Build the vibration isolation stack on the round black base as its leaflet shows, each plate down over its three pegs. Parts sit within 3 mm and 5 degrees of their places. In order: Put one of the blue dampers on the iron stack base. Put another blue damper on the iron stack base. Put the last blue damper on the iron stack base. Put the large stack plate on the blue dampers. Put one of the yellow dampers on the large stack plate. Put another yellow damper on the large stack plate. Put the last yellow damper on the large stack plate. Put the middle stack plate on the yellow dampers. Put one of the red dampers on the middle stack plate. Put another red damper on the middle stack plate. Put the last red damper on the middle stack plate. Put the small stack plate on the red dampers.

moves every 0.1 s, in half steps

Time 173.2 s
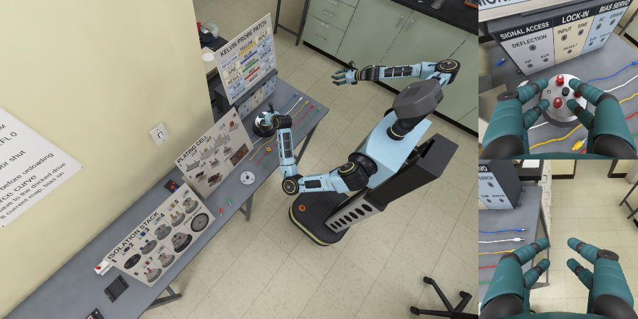C563 R648765528443562554569500572026t519479631i519521631m481521631r481479631e745704470 L535765456472567569593500538029t519523631i519478631m481478631r481521631e563765352

L529482394500472500500e515522432
L516500384500462500500e521524421
L498512383500458500500e523518420
L477518389500456500500e510502418
L462520397500454500500e499486421
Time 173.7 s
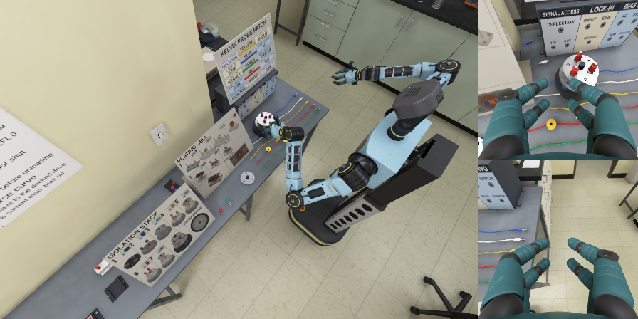C563 R648764528443562554569500572026t519479631i519521631m481521631r481479631e745704470 L537764435457566561582500557029t519523631i519478631m481478631r481521631e567769335

L456520406500454500500e487468423
L454520411500454500500e480456427
L452520413500454500500e481454435
L451522414497454500500e483454442
L451522414497454500500e483448447
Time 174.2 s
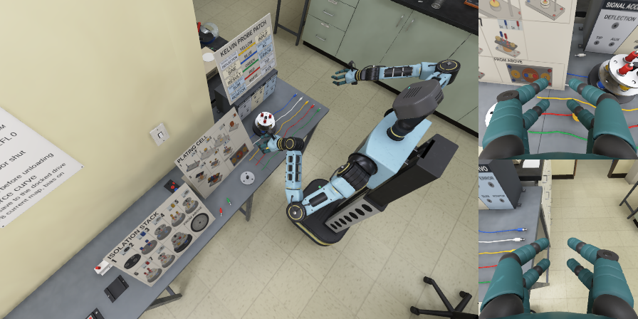C563 R648764528443562554569500572026t519479631i519521631m481521631r481479631e745704470 L526769412438566541555500584029t519523631i519478631m481478631r481521631e564761319

L449520413499454501500e484444449
L448522409500452500500e491452453
L448522406500454500500
L445526403500456500500
L445528403499458501500e502456456
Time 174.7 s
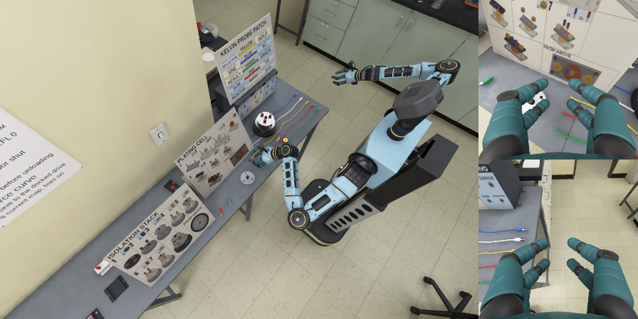C563 R648764528443562554569500572026t519479631i519521631m481521631r481479631e745704471 L514774392427566518524500597029t519523631i519478631m481478631r481521631e562751308

L451530411499466501500e498444458
L459532426500474500500e498448466
L474536450
L488534473
L497524489
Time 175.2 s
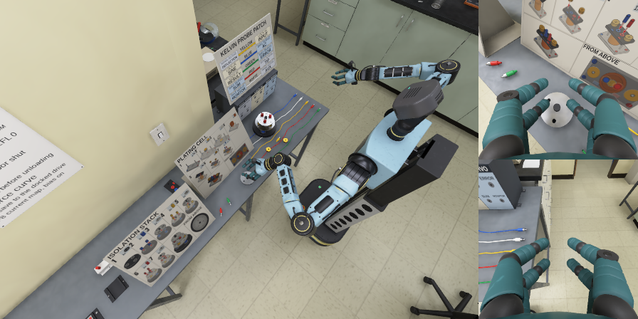C563 R648764528443562554569500572026t519479631i519521631m481521631r481479631e745704471 L506781378425566505506499600029t519523631i519478631m481478631r481521631e563742300

hold
L501504499
hold
hold
hold
hold
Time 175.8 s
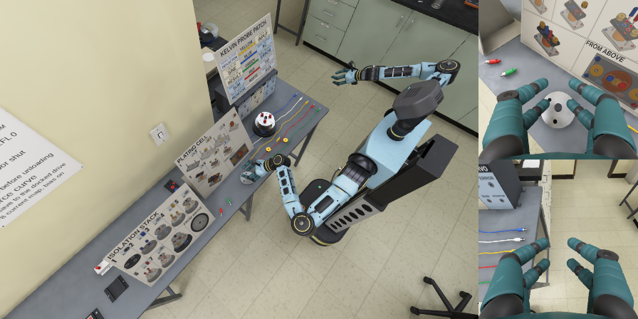C563 R648764528443562554569500572026t519479631i519521631m481521631r481479631e745704471 L506783378425566505506500600029t519523631i519478631m481478631r481521631e563742300

L500510500e491488505
L499524501e484476504
L499534501e476462509
L500540500500500500500e471454514
L500536500e470450515
